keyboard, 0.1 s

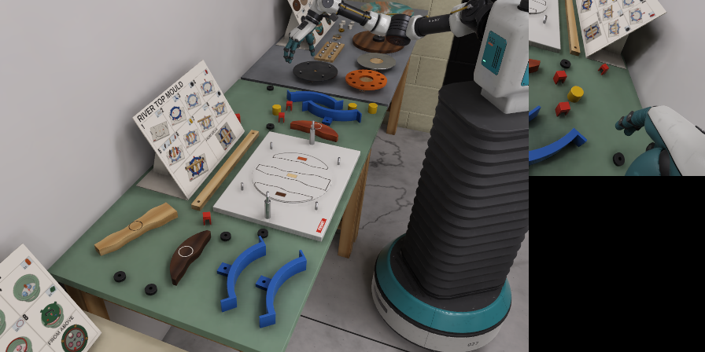R 140 805 1813, 0 100 0, -87 0 -50, 96, tips 15 -11 123, 23 103 125, 6 105 125, -10 40 66, -22 39 60. Base. Camera 970, 0 61 79, 100 1 0

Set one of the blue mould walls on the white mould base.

> d11 f2 s14 q7 x19 thumb 0 1 0 index 0 -1 1 middle 0 -1 0
